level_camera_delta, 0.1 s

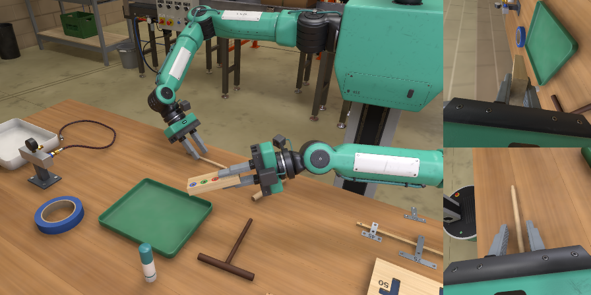R -72 593 869, 57 73 -38, -56 1 -83, 32. L 6 473 586, -96 26 -4, 27 96 -13, 20. Camera 618, 0 55 83, 100 1 0

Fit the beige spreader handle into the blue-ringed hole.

R500509500500500500500 L500500500500500500481
